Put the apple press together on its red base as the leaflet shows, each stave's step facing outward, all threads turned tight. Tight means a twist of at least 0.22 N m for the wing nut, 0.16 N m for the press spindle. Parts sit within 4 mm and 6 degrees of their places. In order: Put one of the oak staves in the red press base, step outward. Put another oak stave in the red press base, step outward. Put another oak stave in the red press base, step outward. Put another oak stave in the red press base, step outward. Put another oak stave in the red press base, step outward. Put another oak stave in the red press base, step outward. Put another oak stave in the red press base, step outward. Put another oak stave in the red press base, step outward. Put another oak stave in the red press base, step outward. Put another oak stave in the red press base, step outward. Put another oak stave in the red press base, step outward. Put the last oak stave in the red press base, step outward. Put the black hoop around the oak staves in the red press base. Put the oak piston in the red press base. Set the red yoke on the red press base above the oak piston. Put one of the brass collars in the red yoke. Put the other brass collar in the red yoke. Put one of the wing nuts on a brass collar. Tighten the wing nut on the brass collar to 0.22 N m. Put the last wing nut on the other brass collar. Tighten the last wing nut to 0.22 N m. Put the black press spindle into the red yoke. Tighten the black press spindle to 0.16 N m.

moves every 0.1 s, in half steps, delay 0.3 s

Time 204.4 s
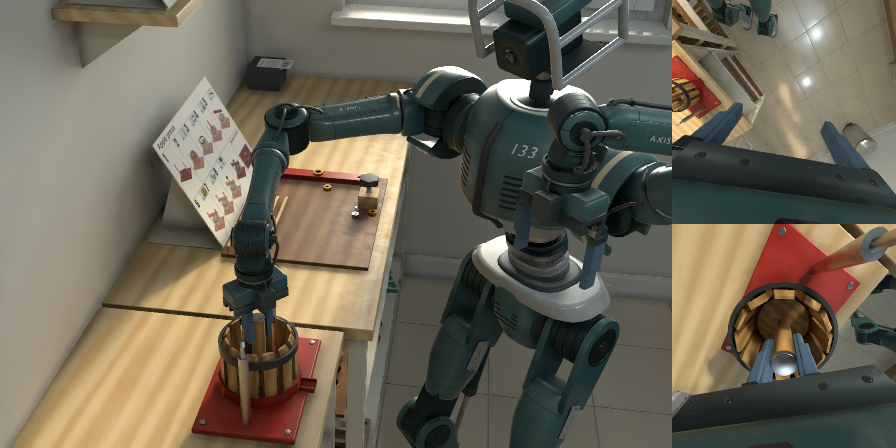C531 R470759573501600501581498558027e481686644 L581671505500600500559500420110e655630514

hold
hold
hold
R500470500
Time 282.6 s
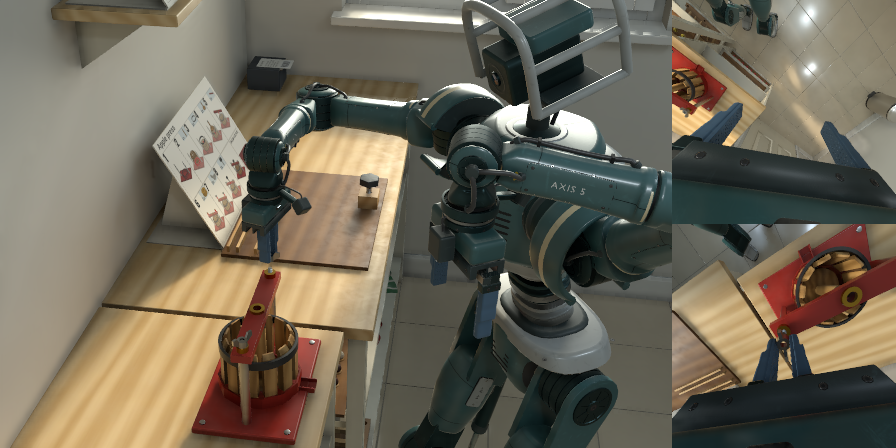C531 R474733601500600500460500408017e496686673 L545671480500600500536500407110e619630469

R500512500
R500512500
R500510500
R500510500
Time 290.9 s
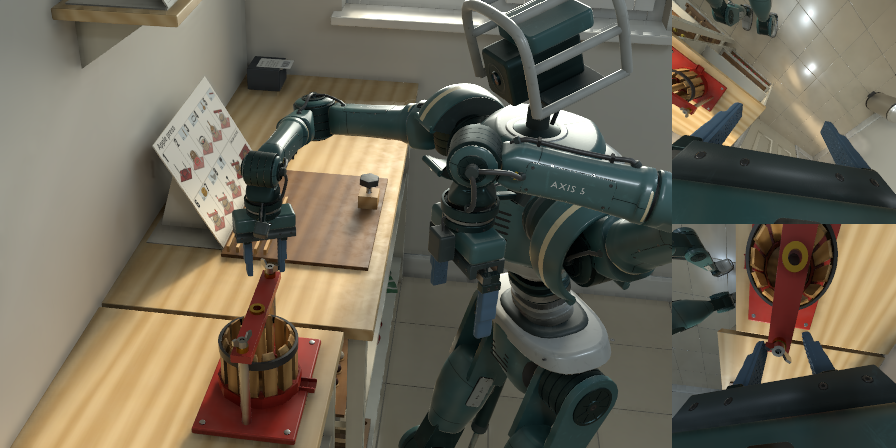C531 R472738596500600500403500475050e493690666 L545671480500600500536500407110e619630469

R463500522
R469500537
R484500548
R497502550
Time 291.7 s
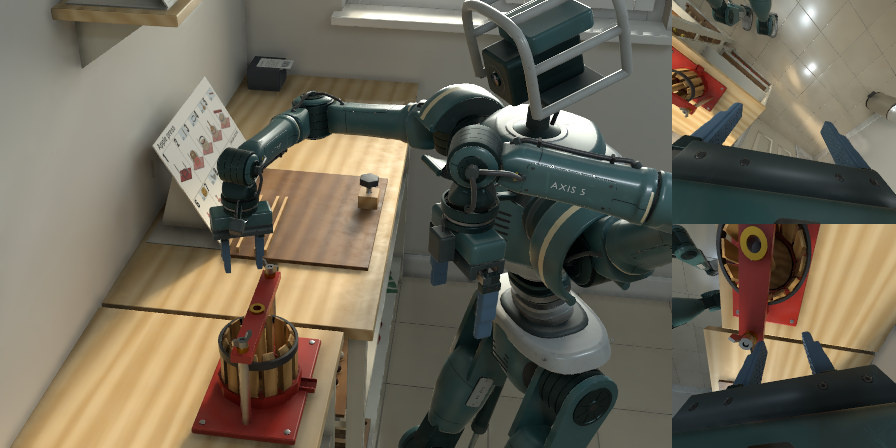C531 R462738603500600499403500475050e495689672 L545671480500600500536500407110e619630469

R539502492
R533500490
R524500491
R519500492
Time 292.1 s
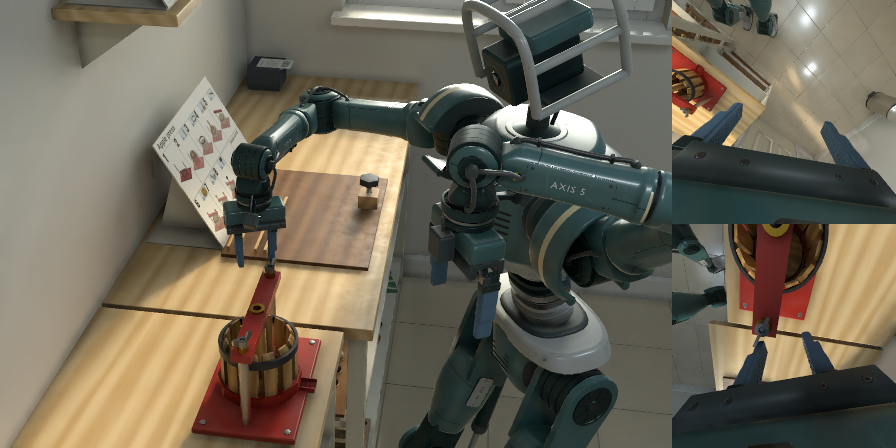C531 R469738606499600499403499475050e497689675 L545671480500600500536500407110e619630469

R510500487
R502500484
R498500486
hold
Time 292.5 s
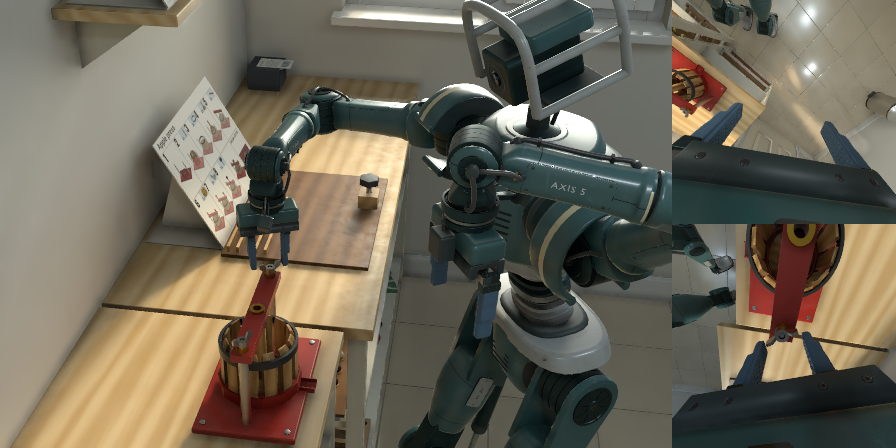C531 R474738604500600500403500475050e497689674 L545671480500600500536500407110e619630469

hold
hold
hold
R500500500500466500503
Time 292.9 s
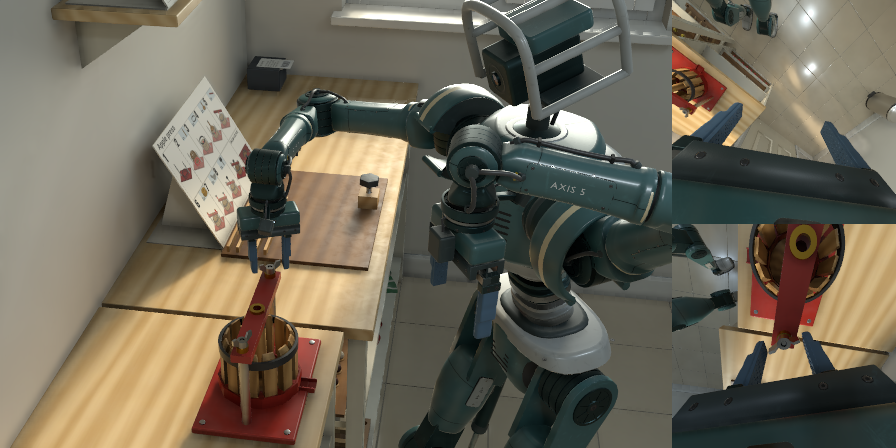C531 R474738601500600500403500475050e496689673 L545671480500600500536500407110e619630469

R503500500498432499500
R503500500498418499500
R501500498498416499500
R500500500498416499500
R500500500498416499500
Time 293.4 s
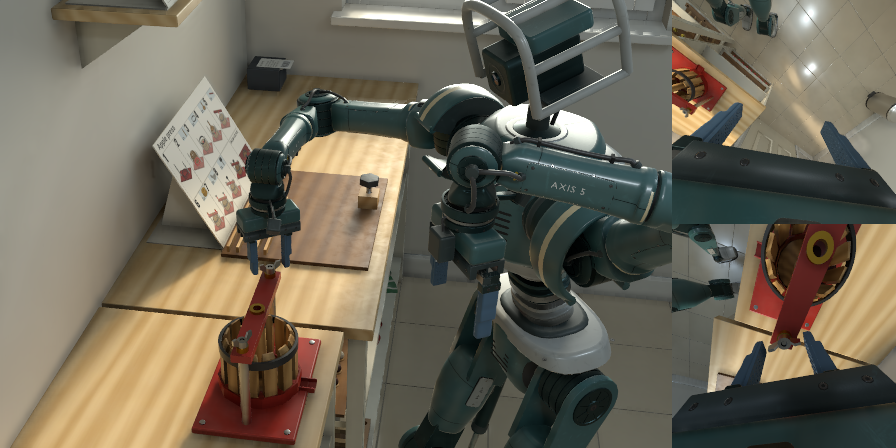C531 R474738601500600499416500446053e496689673 L545671480500600500536500407110e619630469

R500500500498418499500
R500500500500422497460
R502500501500450497460
R500500500498482499460e500492503
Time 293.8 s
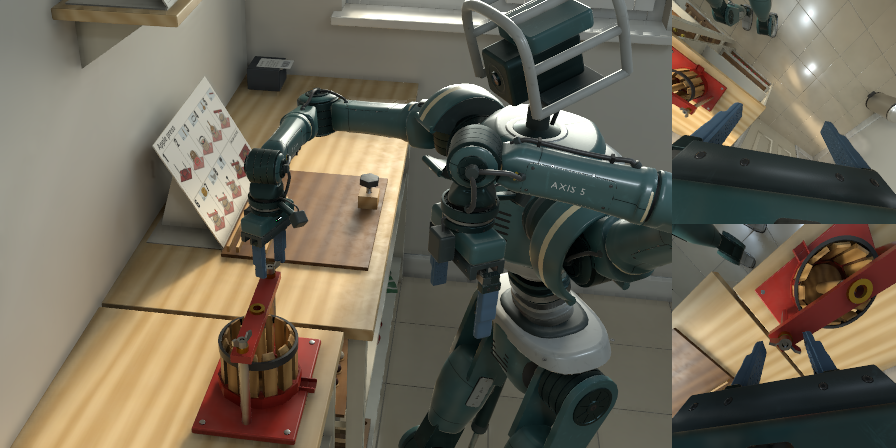C531 R474738601502600499462500407053e496689673 L545671480500600500536500407110e619630469

R500500500500498500460
hold
R501500498500500500500
hold
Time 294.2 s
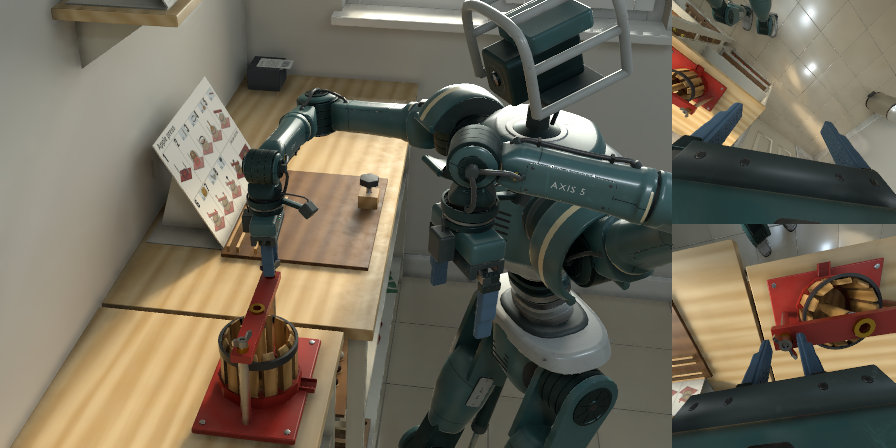C531 R474738601503600499491499400026e496688673 L545671480500600500536500407110e619630469

hold
hold
hold
R500500503500522500500
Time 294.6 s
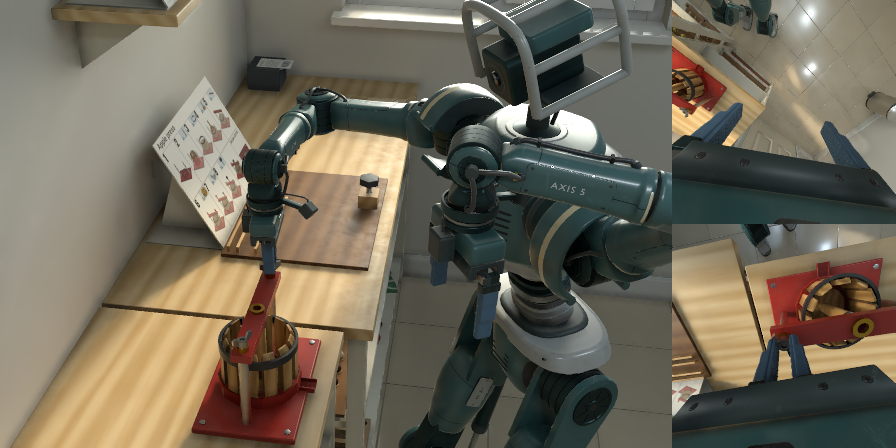C531 R474738601503600499491499400016e496688673 L545671480500600500536500407110e619630469

R500500503500544500500
R500500503500554500500
R500500503500554500500
R500500503500554500500
R500500503502554501500
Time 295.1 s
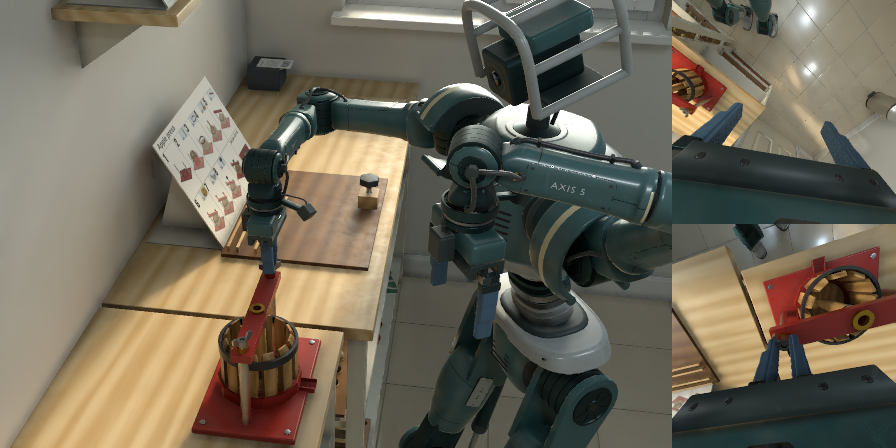C531 R474738601503600498472499404016e496689673 L545671480500600500536500407110e619630469

R500500503502554501500
R500500503501554498500
R500500503501554498500
R500500503500552500500
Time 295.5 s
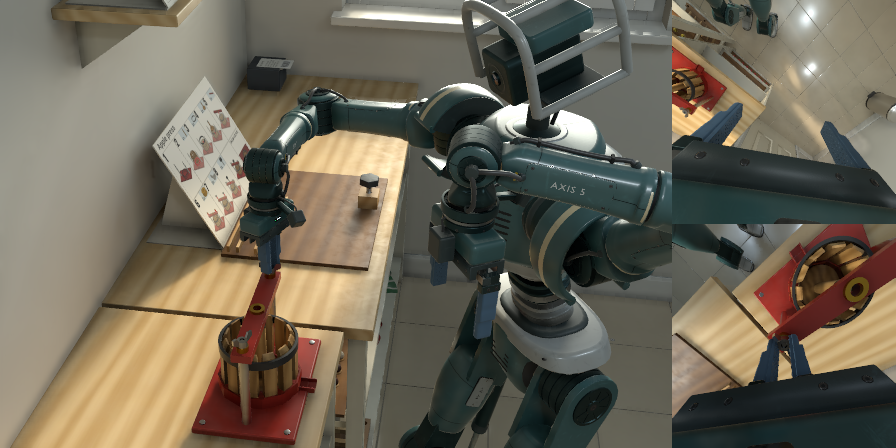C531 R474738601502600497438499422016e497689673 L545671480500600500536500407110e619630469

R500500503500542500500
R500500500500486500500
hold
hold
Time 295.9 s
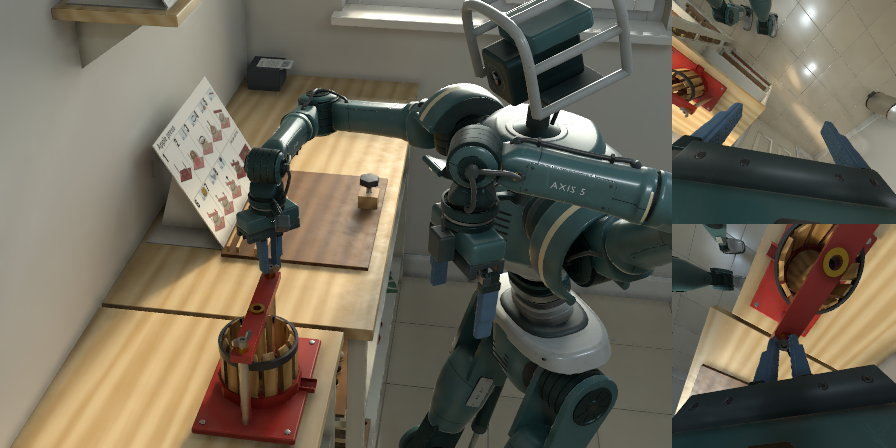C531 R474738601501600496414499449016e497690674 L545671480500600500536500407110e619630469

hold
hold
R500500500500516500500
R500500500501534498500
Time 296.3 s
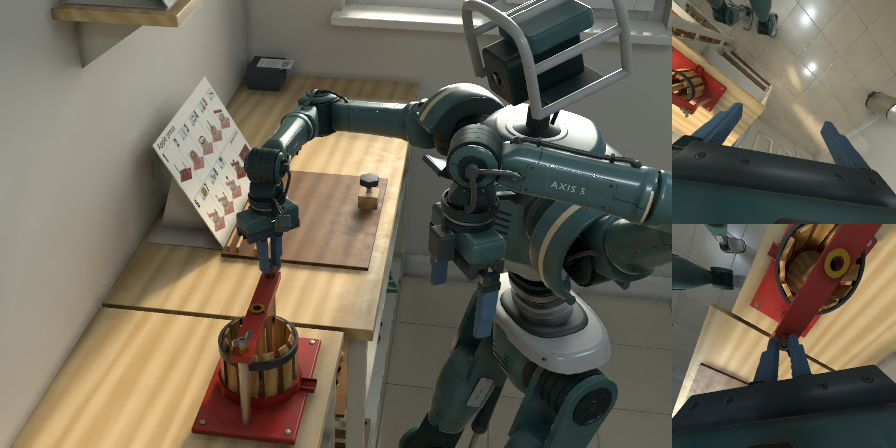C531 R474738601501600497420499441016e497690674 L545671480500600500536500407110e619630469

R500500500501542498500
R500500500501540498500
R500500500500526500500
hold
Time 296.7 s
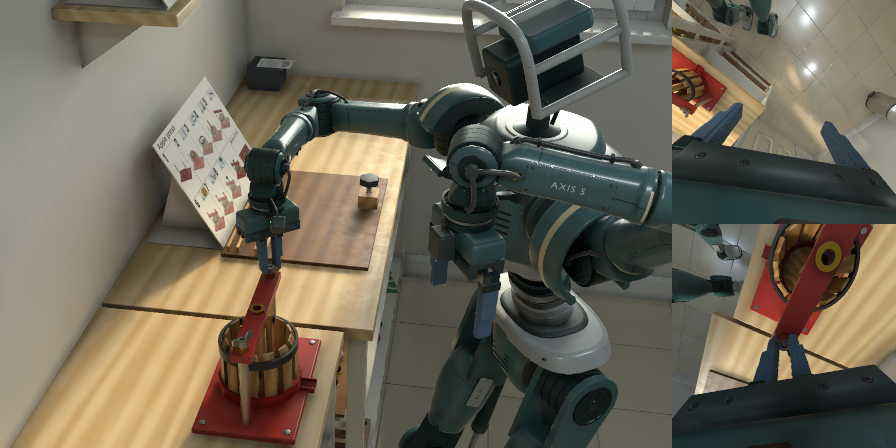C531 R474738601501600497410500456016e497690673 L545671480500600500536500407110e619630469

hold
R499500502500510500500
R499500502501518498500
hold
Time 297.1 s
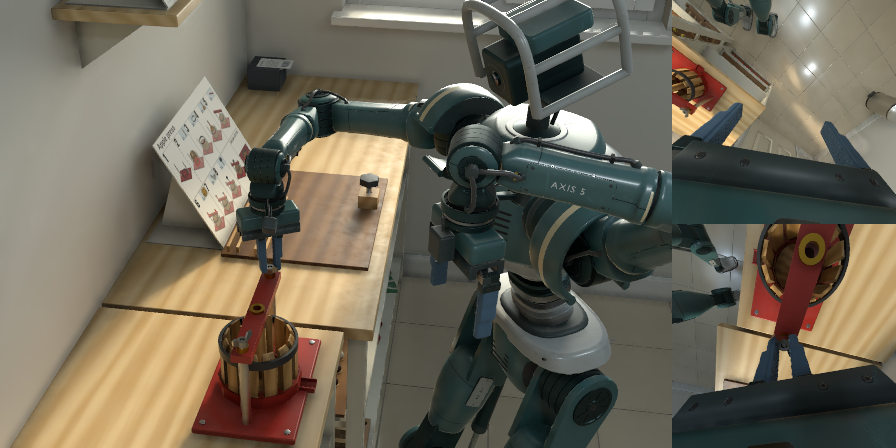C531 R474738601501600497406500466016e497690673 L545671480500600500536500407110e619630469

R500500500500508500500
hold
hold
R500500500500502500516
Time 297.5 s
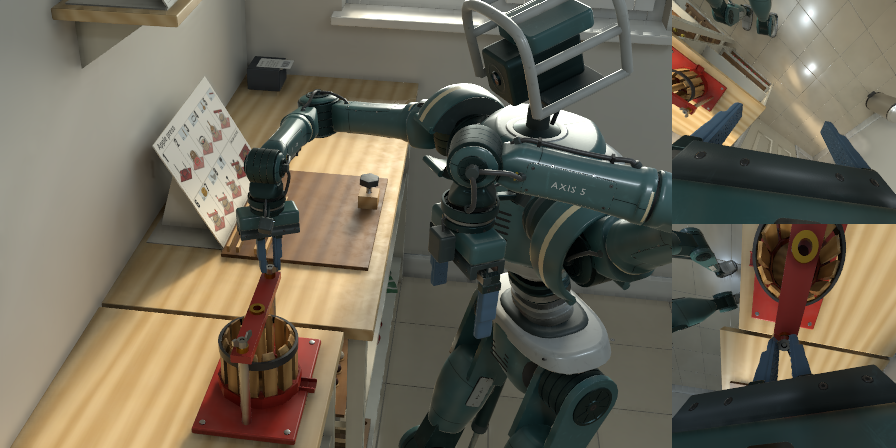C531 R474738601501600497404500473016e497690673 L545671480500600500536500407110e619630469

hold
hold
hold
hold
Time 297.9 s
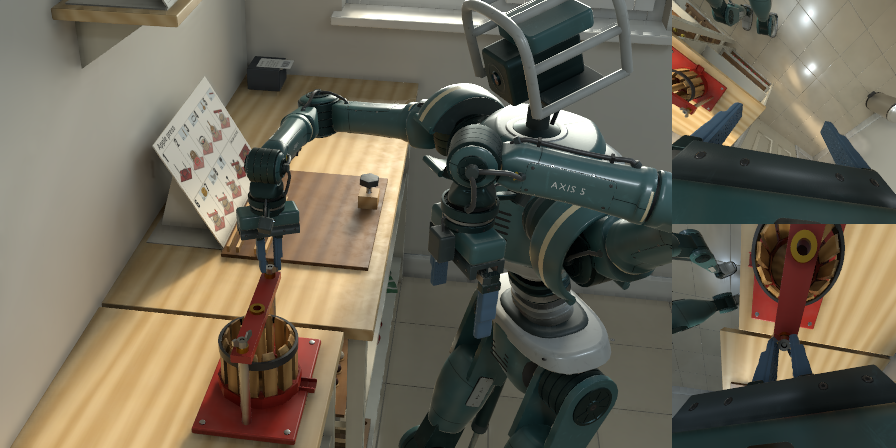C531 R474738601501600497403500474027e497690673 L545671480500600500536500407110e619630469

hold
R500472503
R502446507
R509438524
R518450549500498500534
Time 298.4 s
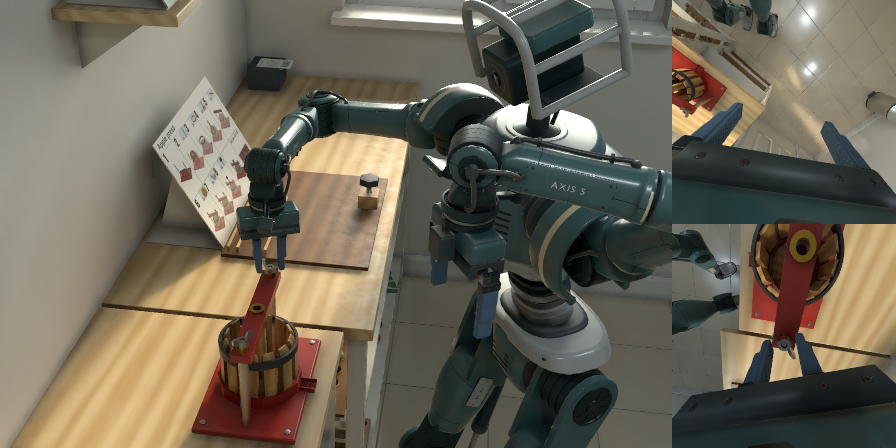C531 R474736601501600497403500475032e497689674 L545671480500600500536500407110e619630469

R530470583
R539488608501498498500
R546498621501498498500
R547500626501496498500
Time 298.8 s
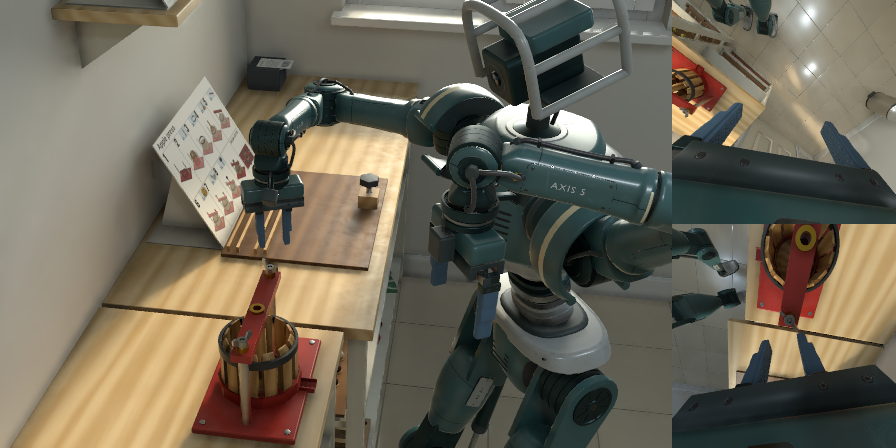C531 R478726611500600496403500474045e502685682 L545671480500600500536500407110e619630469

R547500626
R547500626503498500500
R547502626503498500500
R547506626501496498500e644468539
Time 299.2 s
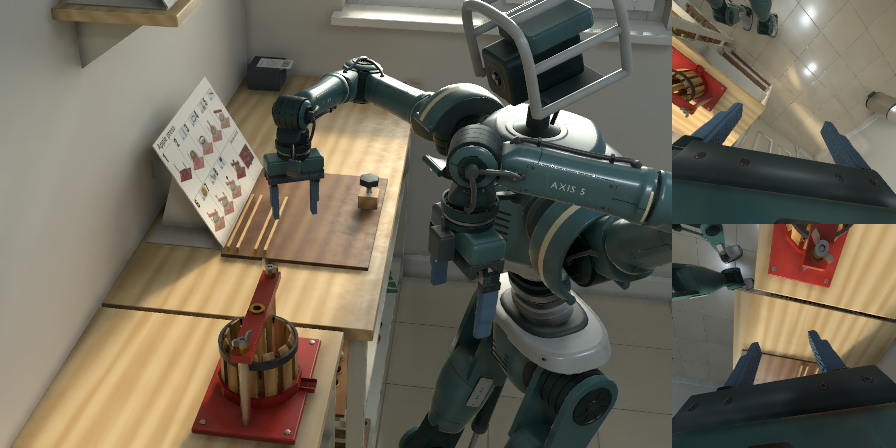C531 R488725637501600497404500472066e526679702 L545671480500600500536500407110e619630469

R545512625e639474523
R545516625502498501500e631476507
R545522625e619476495
R545528622503498500500e606486490
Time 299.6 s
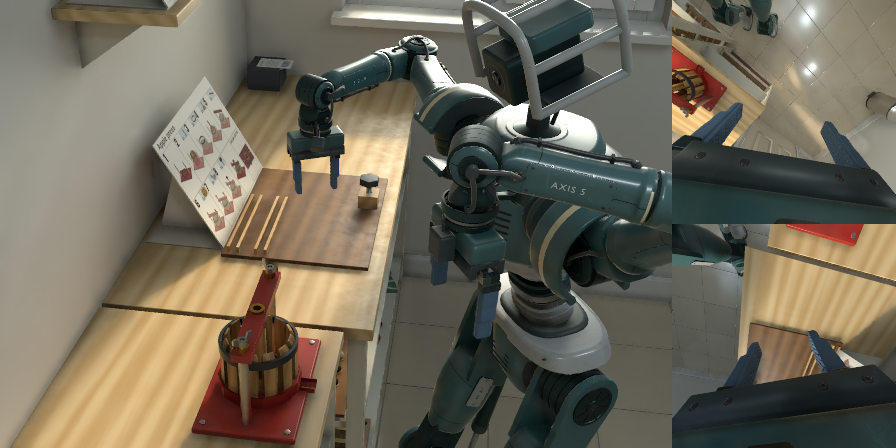C531 R498727664501600497405500470066e556672711 L545671480500600500536500407110e619630469

R545534622501496498500
R543538621
R545542620502498501500
R543544618502496501500e544508488
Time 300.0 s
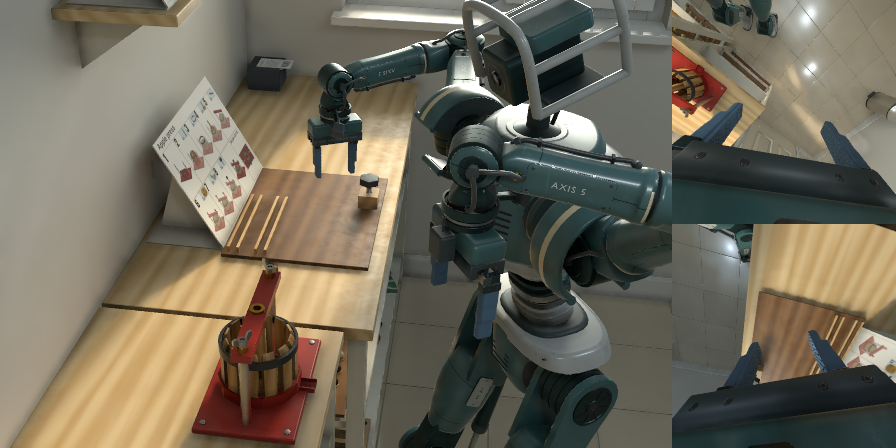C531 R507733690501600498405500468066e579669710 L545671480500600500536500407110e619630469

R543546618e532514491
R541548617503498500500e519512495
R543546618503498500500e508518499
R541546614503496500500e500524503
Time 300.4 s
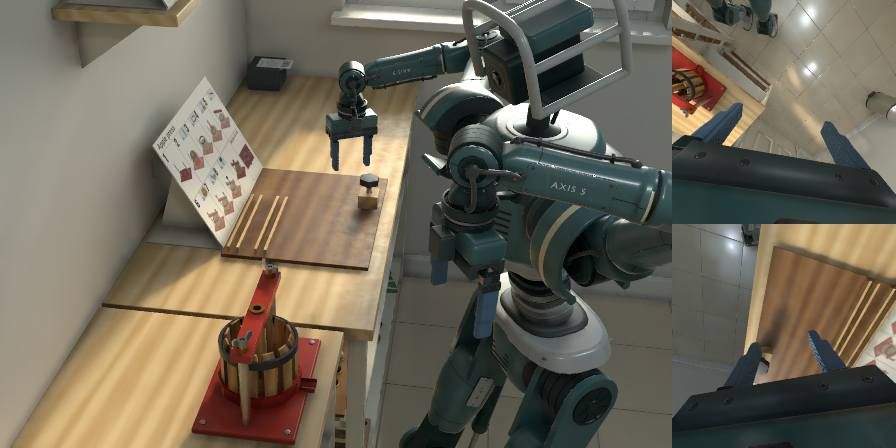C531 R517742715500600498406500466066e589669707 L545671480500600500536500407110e619629469

R535552600
R526558575
R513558543502498501500
R502550517
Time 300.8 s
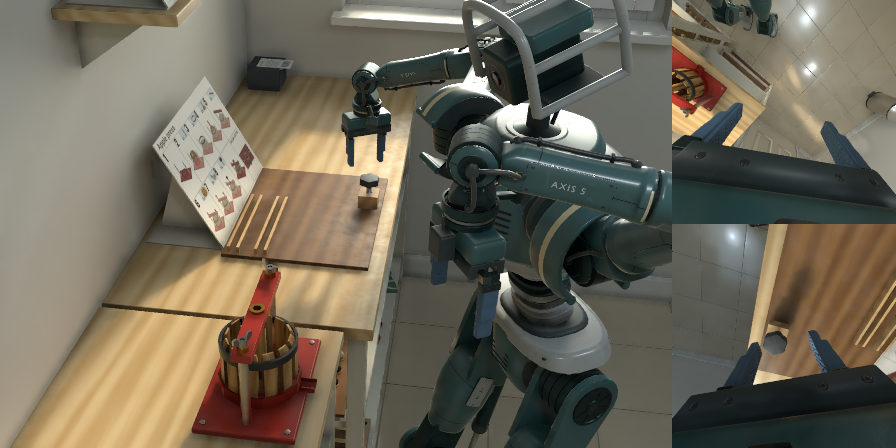C531 R526753739501600499406500465066e589674707 L545671480500600500536500407110e619629469

R498530503
R497512500
hold
hold
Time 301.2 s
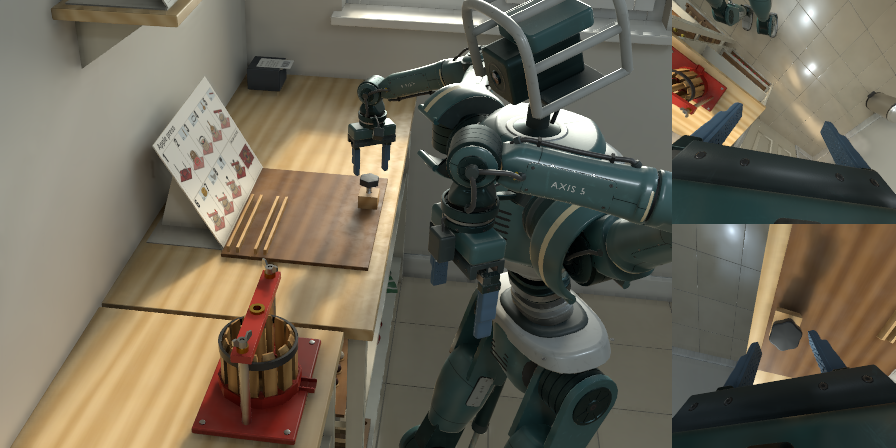C531 R528763745500600499407500464066e586678708 L545671480500600500536500407110e619629469

hold
R500514500499500502500e503514500 Le499508504
R499528502499500504500e498524499
R499532502
R499526502499500502460
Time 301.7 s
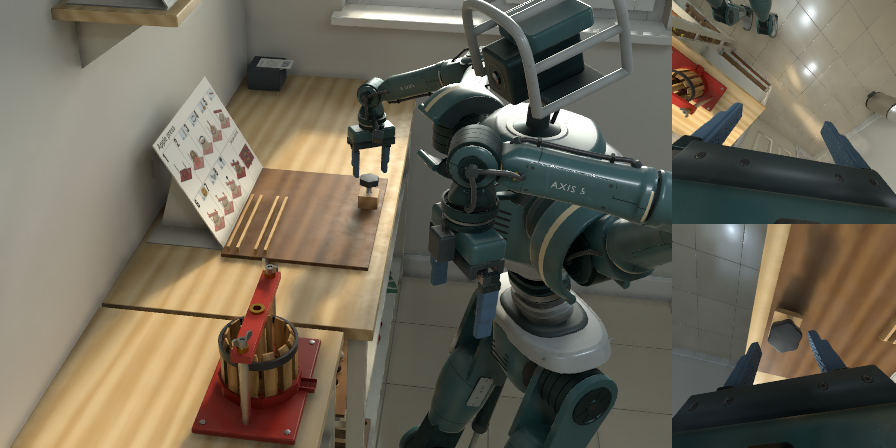C531 R528763745500600500407500464066e586679708 L545671480500600500536500407110e619630469

R498518499500500500460
R498510499500500500460
R500504500500500500460
R500504500500500500490
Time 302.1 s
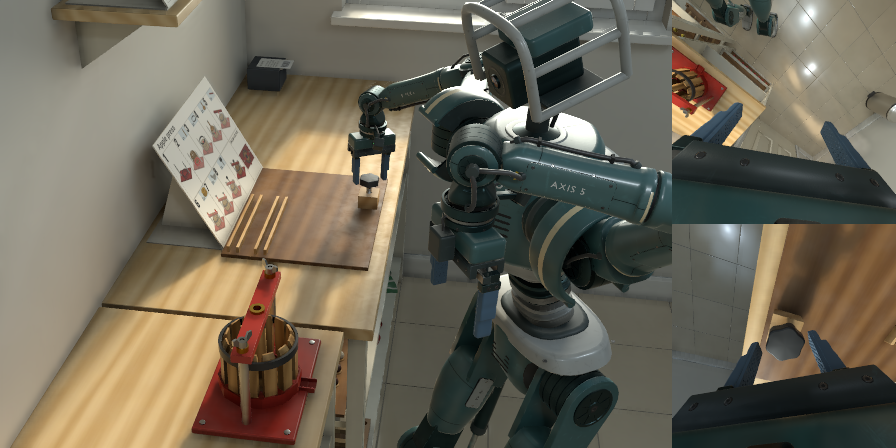C531 R528770745498600499407498464056e585682709 L545671480500600500536500407110e619630470

R500504500500500500490
R500504500500500500490
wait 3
R500478500
R501448498
R499426489500496500500e520468493
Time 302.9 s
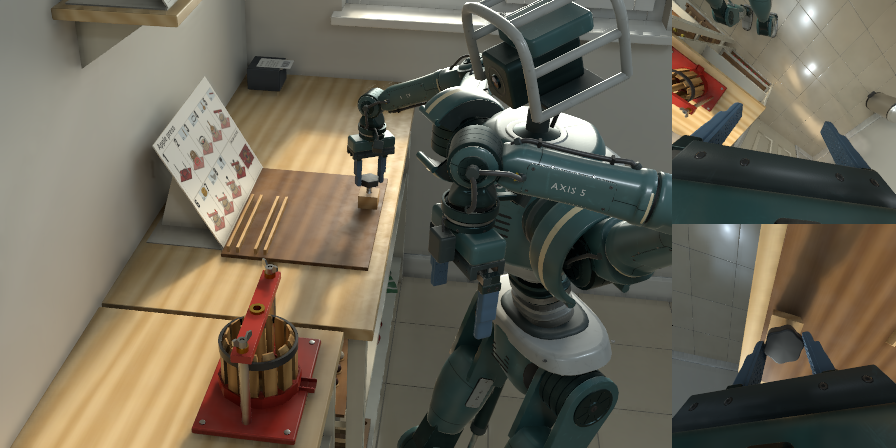C531 R527770745498600499407498464050e585682709 L545671480500600500536500407110e619630469

R493418472498492499500e526468489
R485432438498480499500e526472489
R478452410498470499500
R472464388500462500500
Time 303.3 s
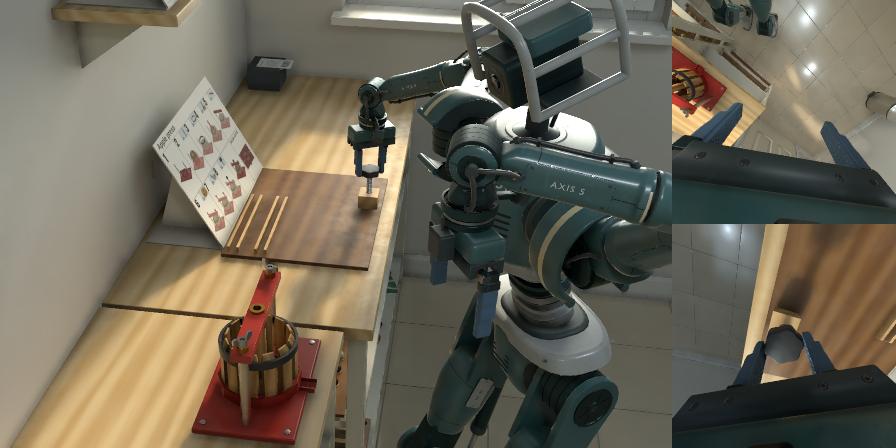C531 R527759743498600500407498462050e589676707 L545671480500600500536500407110e619630470

R471468377500458500500
R469470373498458499500e494490501
R468470374498458499500e484496505
R468470374497458500500e476498509
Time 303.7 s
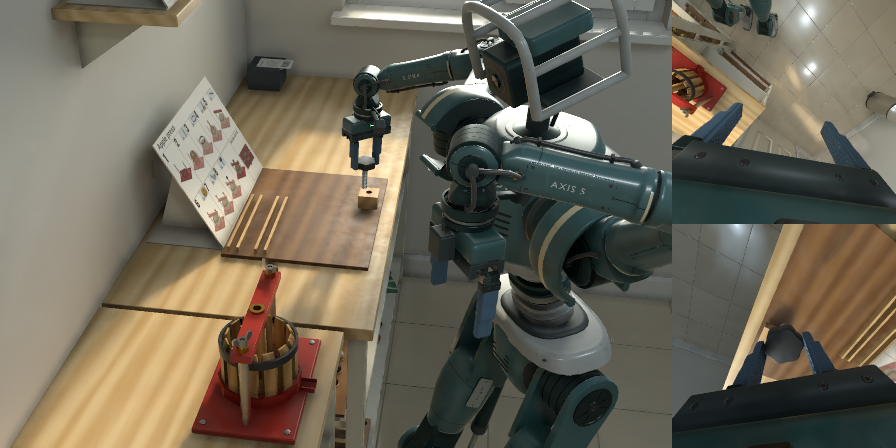C531 R522748724499600500418499442050e592670706 L545671480500600500536500407110e619630469

R469470373497458500500e465498513
R469468373498456499500e444502517
R468470374500456500500e427508520
R468470374500458500500e411514520
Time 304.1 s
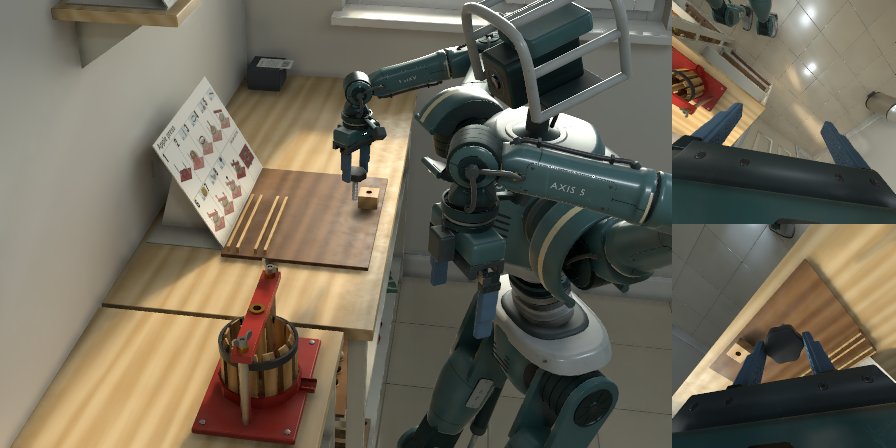C531 R515742697499600499440499420050e587669707 L545671480500600500536500407110e619630470

R468470374498458499500e389518516
R470470374498458499500e376522508
R468470374499458502500e361530497
R469470376500458500500e347536479
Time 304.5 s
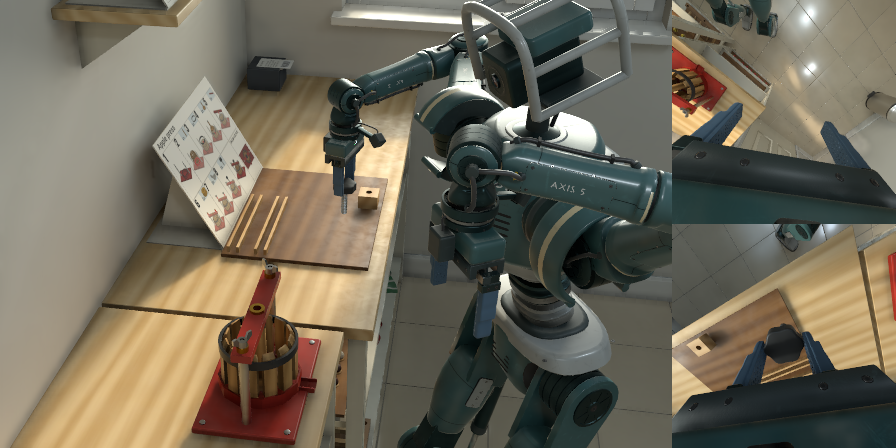C531 R509735671500600499468499405050e568672711 L545671480500600500536500407110e619630469

R466466376500458500500
R469470376498458499500
R469468373500458500500
R469470373500458500500
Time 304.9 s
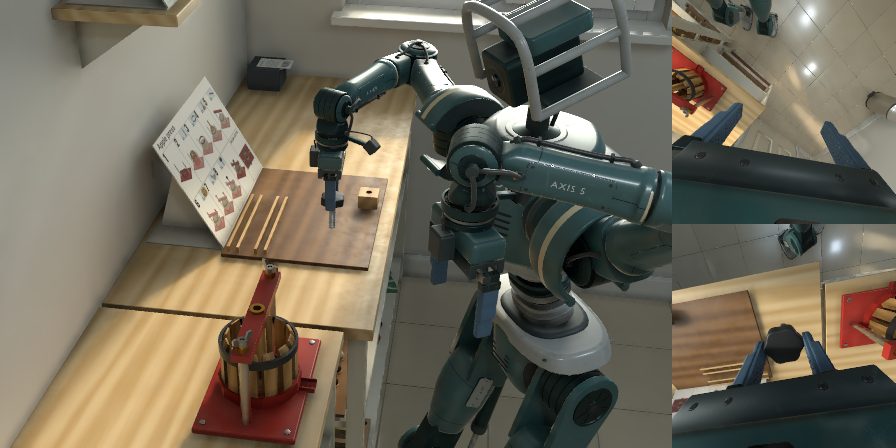C531 R502728644500600500498500400050e536678707 L545671480500600500536500407110e619630469

R469470373499458502500
R465470378499458502500
R460468378500456500500e413488380
R449468383500456500500e436466386
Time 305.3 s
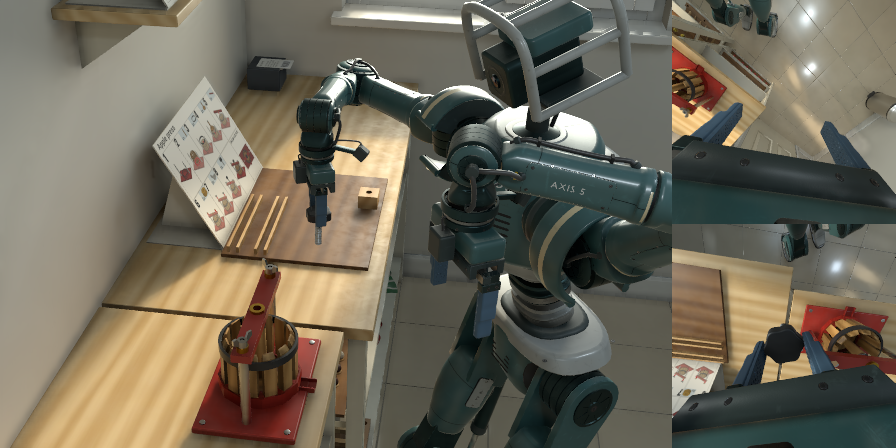C531 R495722618501600500529500404050e505682687 L545671480500600500536500407110e619630469

R439470388499458502500e452456395
R429472398499460502500e466456403
R427478411499462502500e475472408
R441500432499470502500e485488431
